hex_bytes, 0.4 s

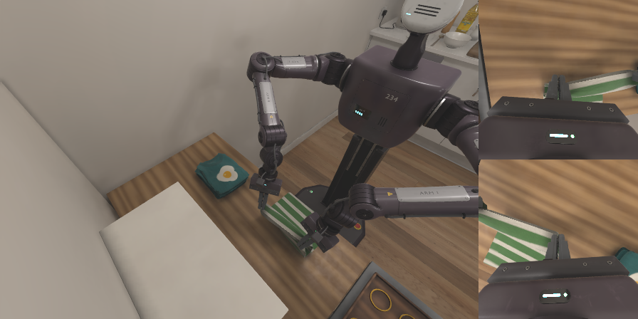R 65 780 447, -14 90 -42, -95 0 33, 2. L 194 788 298, -43 90 -9, -54 -18 82, 3. Base. Camera 1725, -2 75 66, 100 3 0

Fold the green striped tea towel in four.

7C67CF7C280484F80DFFF7B48157C27D884080CFB3800800800
